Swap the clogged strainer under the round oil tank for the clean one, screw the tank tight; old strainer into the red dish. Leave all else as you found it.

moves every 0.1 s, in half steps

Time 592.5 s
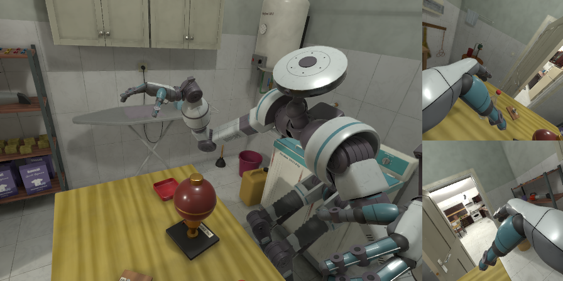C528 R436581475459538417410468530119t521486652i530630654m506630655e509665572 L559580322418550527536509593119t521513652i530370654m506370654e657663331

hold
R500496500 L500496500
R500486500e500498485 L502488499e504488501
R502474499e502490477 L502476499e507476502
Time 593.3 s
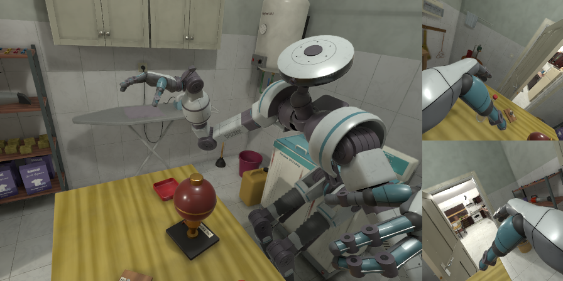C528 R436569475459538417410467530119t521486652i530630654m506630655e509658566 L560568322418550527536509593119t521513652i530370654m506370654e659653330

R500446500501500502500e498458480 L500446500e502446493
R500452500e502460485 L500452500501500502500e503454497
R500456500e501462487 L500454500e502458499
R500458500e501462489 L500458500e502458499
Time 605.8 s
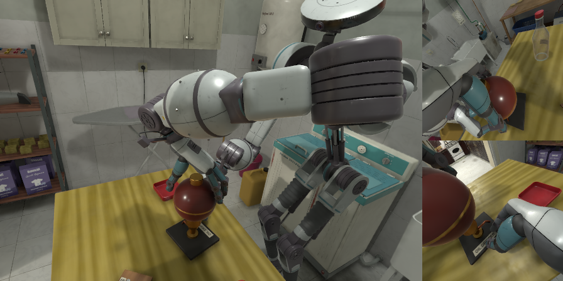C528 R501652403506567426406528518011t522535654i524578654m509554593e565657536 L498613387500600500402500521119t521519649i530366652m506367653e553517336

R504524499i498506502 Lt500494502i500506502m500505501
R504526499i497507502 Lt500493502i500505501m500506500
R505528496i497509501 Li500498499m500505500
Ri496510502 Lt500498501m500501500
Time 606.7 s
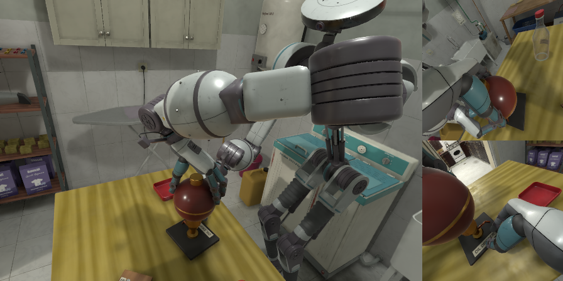C528 R501652403505566425405527518011t522535654i524577654m509554593e566657536 L498613387500600500402500521114t521510653i530375655m506375655e553517336

Ri494515502 Lt501456504
Ri494516502 Li499532501
R504534499i494517502
R504538499
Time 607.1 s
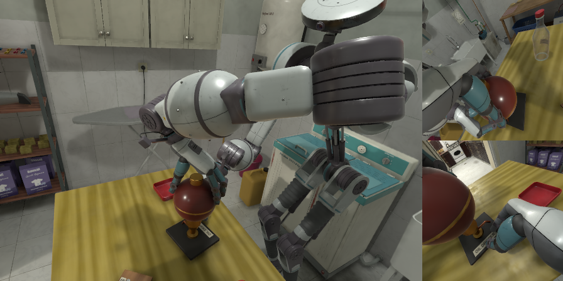C528 R501652403505566425405527517011t522535654i524577654m509554593e566657536 L498613387499600500402499521114t521511653i530376654m505376655e553517336

R504540499i494518503
R504540499i493519503
Ri493520503
R506542498i493522503
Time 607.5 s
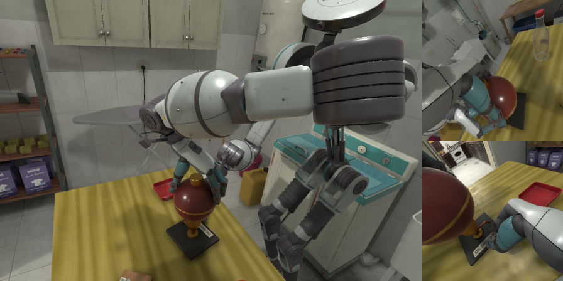C528 R501652403504565424405526517010t522535654i524576654m509554593e566657537 L498613387499600500402499521114t521511653i530376654m505376655e553517336

Ri492523503
hold
R503544497i492524502
Ri492525502
Ri491526502
Ri491527502
Ri491528502 L495502497500498500500
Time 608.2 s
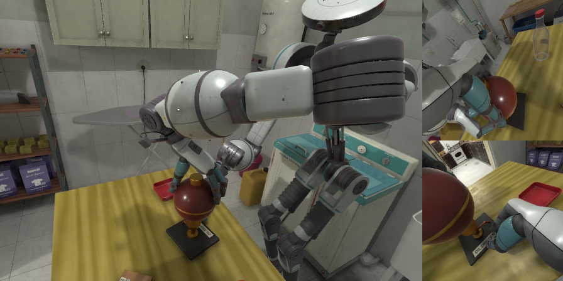C528 R501652403504565424405526517010t522535654i524576654m509554593e566657537 L498613387499600500402499521114t521511653i530376654m506376655e553517336

Ri490529501 L495502497500492500500
Ri490530501 L495502497499484498500
Ri490531501 L496502499499478498500
L496502499500474500500
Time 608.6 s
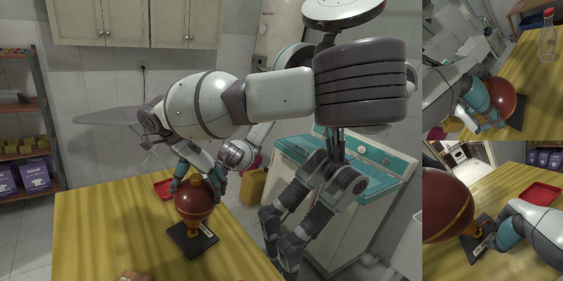C528 R501652403504565424405526517011t522535654i524578654m509554593e566657537 L498613387499600500401499510114t519511653i531377654m506376655e554518335

Ri490531502 L496502499500474500500
Ri490532501 L496502499500476500500t505456504i498530502m500517500
Ri489532501 L496502499502484499500
Ri489533501
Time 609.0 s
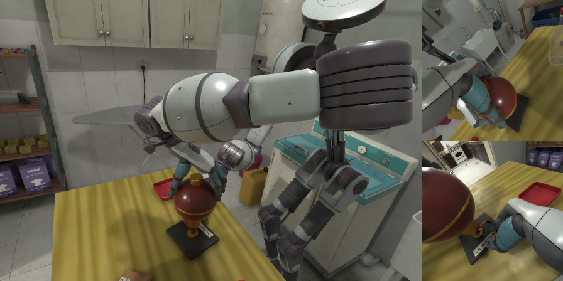C528 R501652403504565424405526517011t522535654i524578654m509554593e566657537 L498613387499600500400499497114t520511653i531377654m506376655e555518334

hold
hold
Ri489533501 L495502497499486498500
L495502497499472498500
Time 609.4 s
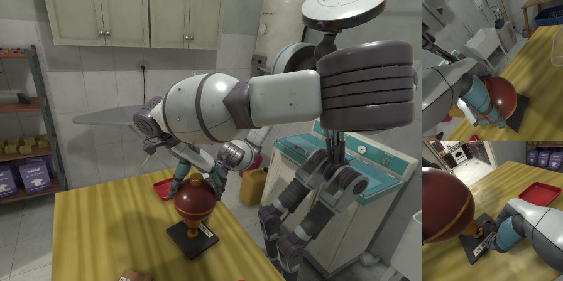C528 R501652403504565424405526517011t522535654i523578654m509554593e566657537 L498613387500600500400500492114t521511653i531377654m506376655e555518334

L496502499502452499500e521512479
L496502499502436499500
Ri489533501 L495502497502418499500t503455504
L496502499500404500500
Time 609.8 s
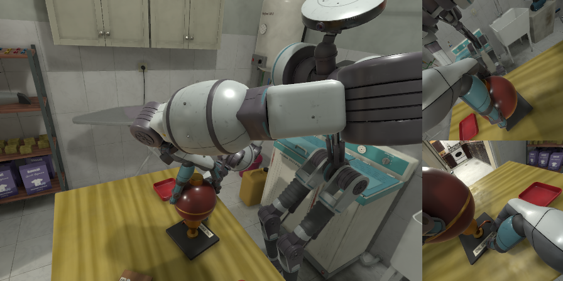C528 R502652403505565424405526517012t522535654i523579654m509554593e566658537 L498613387500600499416499446114t523511653i530377654m506376655e561520328

L496502499502398499500
Ri489534501 L496502499502396499500
Ri489534500 L496502499502396499500
L496504499501396502500t500455504
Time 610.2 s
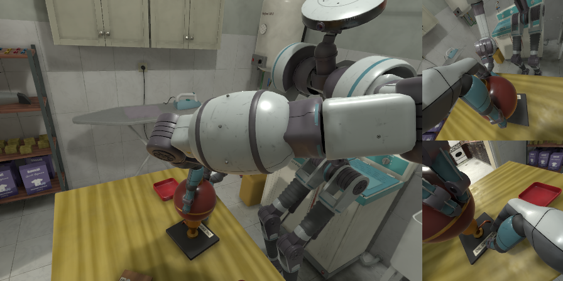C528 R502652403505565424405526517012t522535654i523579655m509554593e566658537 L498613388501600499466499406114t523511653i530377654m506377655e577520319

R499546498 L496504499501398502500
Ri489535500 L496504499501400502500
L494504500501406502500
L494504500501414502500
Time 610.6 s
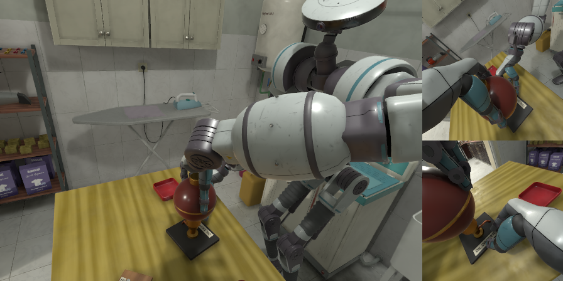C528 R502652403505565424405526517012t522535654i523579654m509554593e566658537 L498613388500600500543500410114t522511653i530377654m506377655e594515313

L494504500500430500500
L494504500500454500500
L496504499498470501500
L495504497498478501500
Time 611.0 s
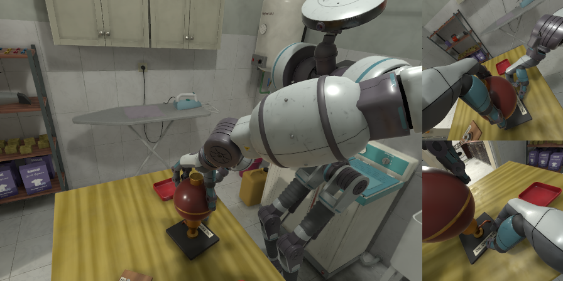C528 R502652403505565424405526517012t522535654i523579654m509554593e566658537 L498612388500600500569500428114t521511653i530377654m506377655e597502316

Ri489535500 L493504498498478501500
L493504498500478500500
L493504498500478500500
L493504498498478501500e461410566
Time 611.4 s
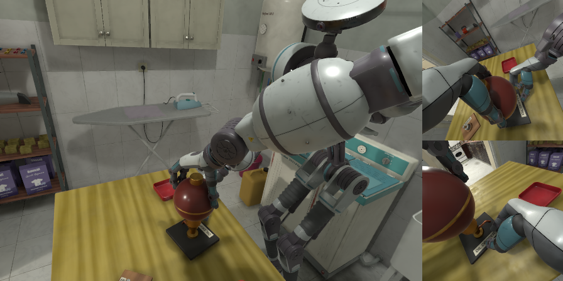C528 R502652403504565424405526517012t522535654i523579654m509554593e566658537 L498613388500600501580500440114t522511653i530377654m506377655e593489323

L493504498498478501500
L500506506501482498500e463434561
L506510513502488493500e511522480
L498506501501488498500e555594415
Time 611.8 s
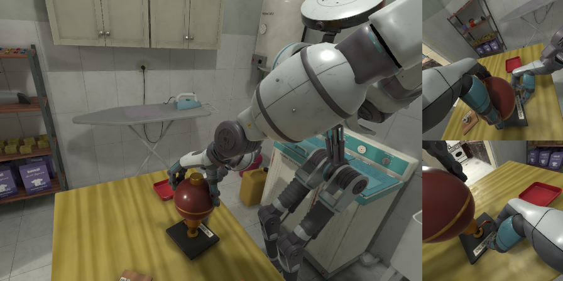C528 R502652403505565424405526516012t522535654i523579654m509554593e566657537 L498613389501600501587499450114t515511652i528377654m504376654e588479331

L493504490498484501500t506455505i501531502e552596422
L491504492496484501500e532566453
R498544501i489535500 L491504496498486501500t501456504m500517500e521540473
L493504498500488500500e518538476
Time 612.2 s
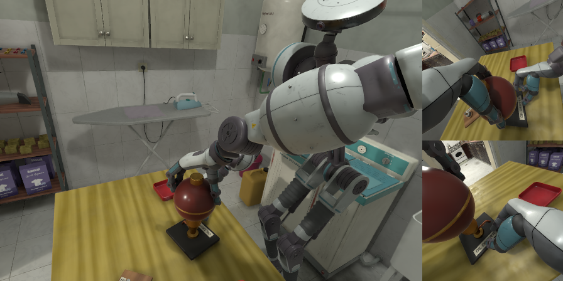C528 R502652403505565424405526517012t522535654i523580654m509554593e566657537 L498612388500600500591500459114t519511652i531377654m506376655e596494320

L493504496500486500500
L493504496500486500500e511536482
L493504496499488498500t500455504e508534485
L493504496500488500500
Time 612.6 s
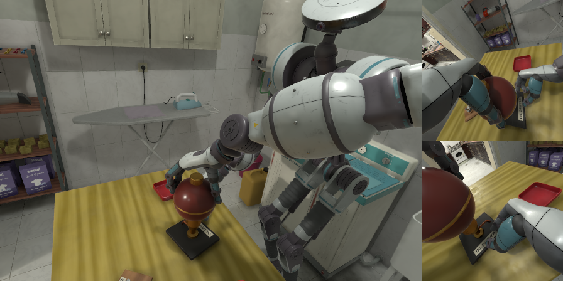C528 R502652403505565424405526517013t522535654i523580655m509554593e566658537 L498612388500600500595500468114t519511652i531377654m506376655e599501316

L494504495500486500500
L494504495499486498500
L494504495499488498500
L494504495500488500500
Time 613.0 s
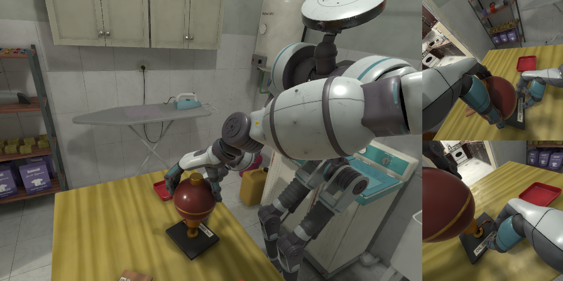C528 R502652403505565424405526517013t522535654i523580655m509554593e566657537 L498612388500600500597500476114t519511652i531377654m506376655e599504314

L494504495500488500500t499456504m500517500
L494504495499472498500
L494504495499446498500
L494504495498424499500
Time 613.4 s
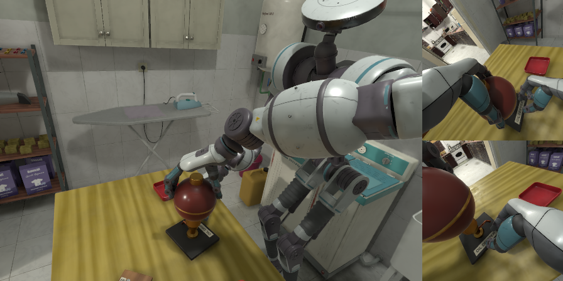C528 R502652403505565424405526516013t522535654i523581655m509554593e566657537 L497612388500600501600500497114t519511652i531377654m506376655e598507314

L494504495498410499500
L494504495498402499500e405496540
L494504495498398499500
L494504493499396498500
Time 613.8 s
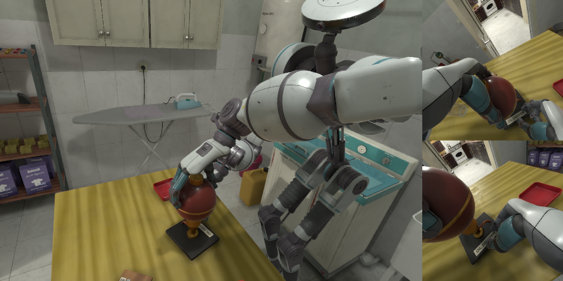C528 R502652403505565424405526516013t522535654i523580655m509554593e566657537 L497612388499600501574500568114t518511652i531377654m506376655e581507320

L494504493499396498500
L496502495497396497500
L496502495497398497500t498455504m501517500e416514554
L496502495499400496500
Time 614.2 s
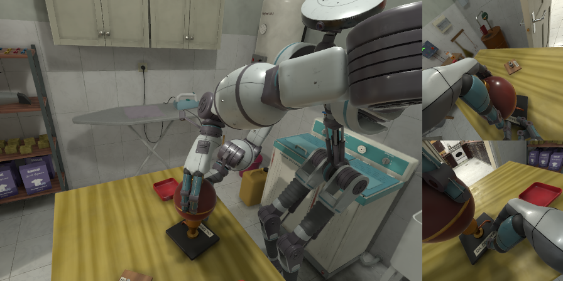C528 R502652403505565424405526516013t522535654i523580655m509554593e566657537 L497612387499600500508500600114t517511652i531377654m507376655e562508332

L496502495499414498500
L497502497499434498500e467516522
L497502497499464498500
L497502497499486498500t501456504
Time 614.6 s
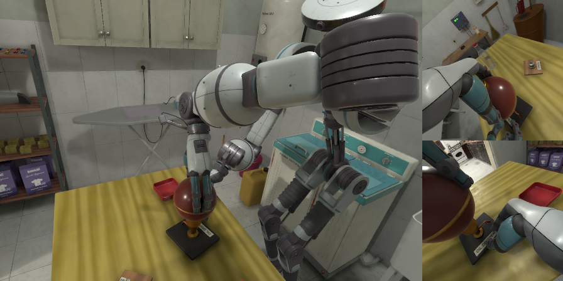C528 R502652403505565424405526516013t522535654i523580655m509554593e566657537 L497612387499600500469500595114t516511652i532378654m507376655e555511336

hold
hold
L495504497500500500500
Lt502456504m499517500
hold
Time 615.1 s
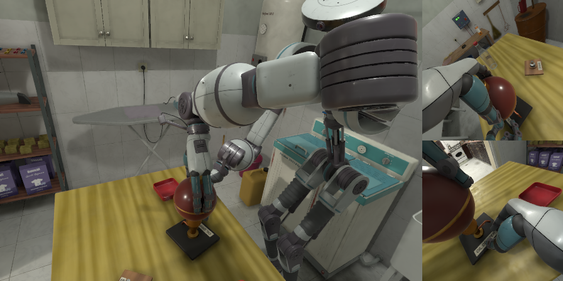C528 R502652403505565424405526517013t522535654i523581655m509554593e566657537 L497612387499600500467500595114t516511652i532378654m507376655e555511336

hold
L495502497499502498500t503462505i498527502m500515500
Lt501485504i499511502m500506501
L495502497501504498500t499500500i501500500m501500500
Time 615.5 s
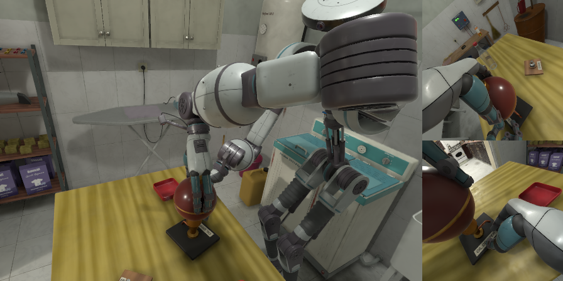C528 R502652403505565424405526517013t522535654i523581655m509554593e566657537 L497612387499600500468500595115t517512652i531377654m506376655e555511336

Lt499500500i500499500m500499500
L495502497499506498500t499500500i500499500m500499500
L495500497500508500500i500499500m500499500
L495494497500514500500t499501500i500498500m500498500
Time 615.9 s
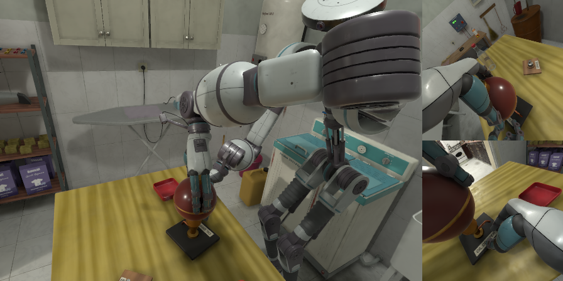C528 R502652403505565424405526517013t522535654i523581655m509554593e566657537 L497611387500600500473500596119t517514651i531375654m507374655e555510336

L497490497500518500500t500506497i500495499m500494499
Lt503509495i499490496m500491497
Lt504506497
Ri489533500 L493504498t504501500m499495498
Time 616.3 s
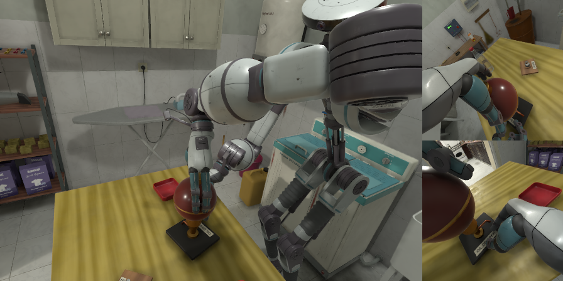C528 R502652403504565424405526517013t522535654i523581655m509554593e566657537 L498610387500600500480500598119t519522647i531366651m506366652e557509335

hold
Li499500500
hold
L493506496t500500499
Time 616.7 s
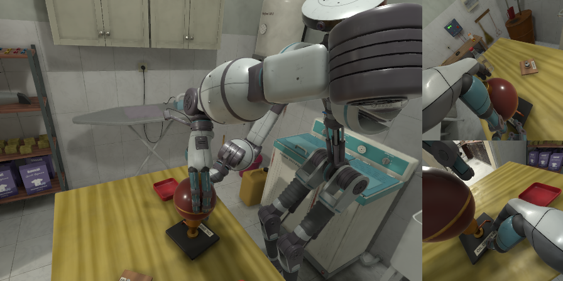C528 R502652403504565424405526517013t522535654i523582655m509554593e566657537 L498610387500600500480500598119t521520649i530365650m506364652e557509336

Ri489532499 L490508495499502498500
L490508495
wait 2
R499546498i489532499
Lm500501500
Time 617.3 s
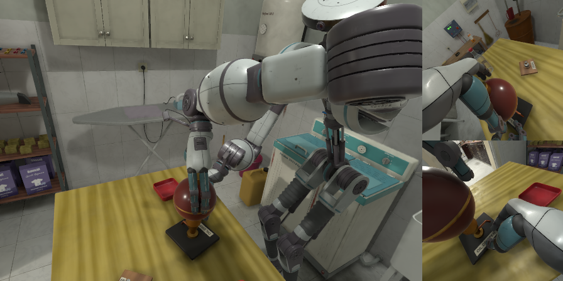C528 R502652403504565424405526517013t522535654i523581655m509554593e566657537 L497610387500600500481500598119t521520649i530365650m506364652e557509336

L495500497502508499500t500496502i500503502m500505502
L495490497502520501500t500493504i500506504m500508503e519496486
Ri489531500 L497482497502538501500t500490504i500509504m500510502e533488478
L497478497500556500500t500489503i500511503m500511501e541480476
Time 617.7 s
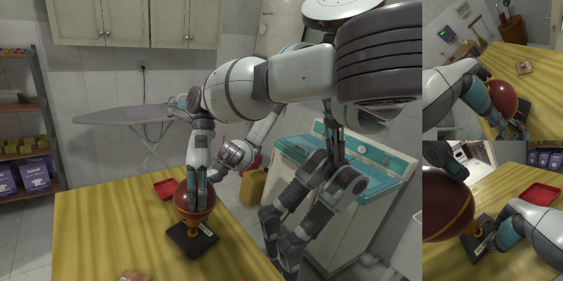C528 R502652403504565424405526517013t522535654i523581654m509554593e566657537 L497608387500600501495499600119t521514652i530370653m506372654e560507333

L499478496500576500500t500489501i500510501m500511500e562476463
L497476497502592499500i500509500m500511500e584482451
L499476496502602499500t500499500i500508500m500510500e604492441
L499476496502606501500t500501500i500509500m500510500e620506434
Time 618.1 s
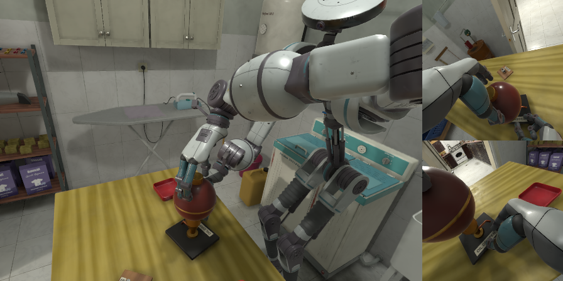C528 R502652403504565424405526517013t522535654i523582655m509554593e566657537 L497603387501600500545500589100t521503653i530382655m506384654e575503325

Ri489530500 L498478499502606501500t500497500i500510500m500511500e627516434
L497482497502604501500t500492500i500511500m500511500e626524441
L495488497504598501500t500490500i500511500m500511500e615528450
Ri490529500 L495492497504592501500t500489500i500511500m500505500e594522465
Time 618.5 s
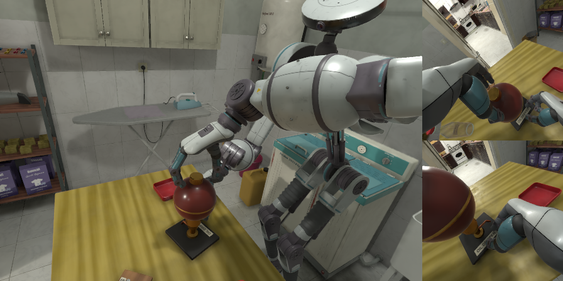C528 R502652403504565424405526517013t522535654i523582655m509554593e566657537 L498598387500600499594500535082t521499653i530395655m506397654e598507314

L495496497504586501500t500489500i500505500m500505500e564484490
L493500496504572501500t500489500i500504500e538452508
Ri490528500 L493502496504556501500t500494500i500501500m500501500e516442518
L493502496504550499500t501490499i500509499m500504499
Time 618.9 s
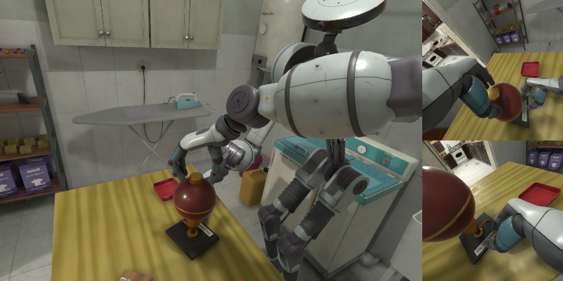C528 R502652403504565424405526517013t522535654i523582655m509554593e566657537 L498596387500600499597500474061t521485653i530403655m506404654e607500314

L493504496502548499500t500499500i500501500m500501500
Ri490527501 L492504494502548499500t500498500
L492504494502548499500t500499500
L493504496502548499500t500498500m500499500
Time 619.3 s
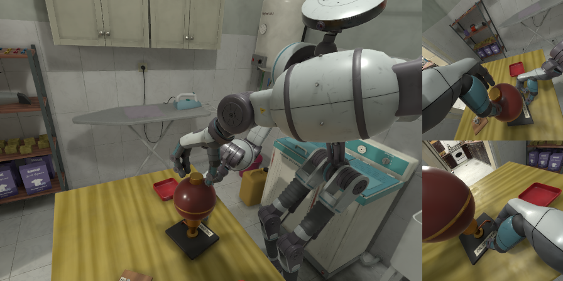C528 R501652403504565424405526517013t522535654i523581655m509554593e566657537 L498596387499600500585501447057t521482653i530405655m506405654e607501313

L495506497502548499500
L495506497501554498500
L495504497501564498500
L493506496501572498500
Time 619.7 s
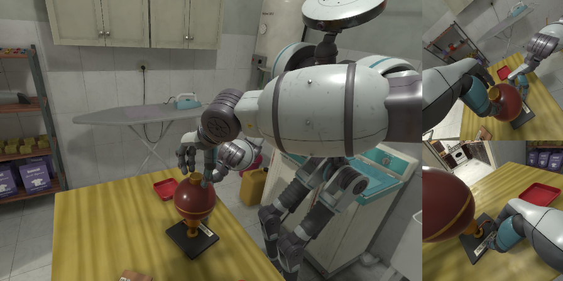C528 R502652403504565424405526517013t522535654i523581655m509554593e566657537 L498596387499600500560500420056t522480653i530404655m506404654e604512311

L493506496502584499500
L493506498500596500500
L493504498499604498500
L493504498499606496500
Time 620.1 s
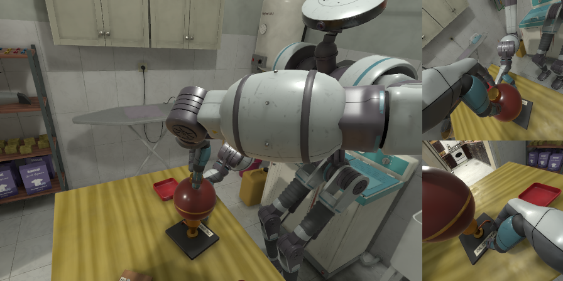C528 R502652403504565424405526517013t522535654i523581655m509554593e566657537 L498596387498600501502501400056t522480653i530404655m506404654e590518314

L493506498499606496500
Ri490528500 L493506498498606499500
L493506498498608499500
L493504496496608499500
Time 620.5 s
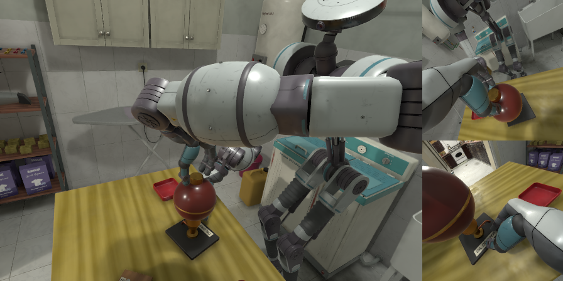C528 R501652403504565424405526517013t522535654i523580655m509554593e566657537 L498596387498600502426500433056t522480653i530404655m506404654e571519323

L493504496496608499500
L495504497496606499500
L495504497495594497500e456492536
Ri490529500 L494504495496576499500
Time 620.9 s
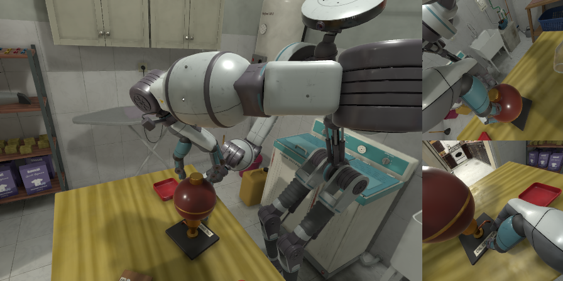C528 R501652403504565424405526517012t522535654i523580655m509554593e566657537 L498596387499600502400499499056t522480653i530404655m506404654e559517331

L494504493496548499500
hold
Ri490529501
L493504498498500501500
